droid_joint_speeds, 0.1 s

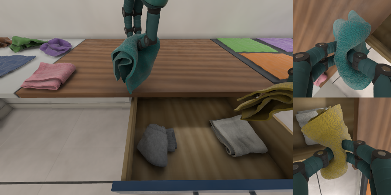R joints 14 69 -7 140 57 -90 50, 356 -315 910, 39 1 -92, 92 3 39, 9, tips 0 -18 145, 12 6 145, -12 9 146. L joints 102 31 -85 102 -108 93 -56, 467 22 955, 38 23 -90, -77 -46 -45, 7, tips 0 13 145, 12 -11 147, -12 -11 146. Torso joints 479. Base. Head 0 45. Camera 189 0 1036, 71 0 -71, 0 -100 0

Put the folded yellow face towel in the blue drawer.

[-0.05, -0.01, -0.01, 0.01, -0.07, 0.01, 0.05, 1.00, 0.000, 0.000, 0.000, 0.000, 0.000, 0.000, 0.000, 0.000, 0.000, 0.00, -0.01, 0.00, 0.03, -0.01, 0.00, 0.02, 1.00, 0.000, 0.000, 0.000, 0.000, 0.000, 0.000, 0.000, 0.000, 0.000, 0.000, 0.000, 0.000, 0.00, 0.00, 0.00]
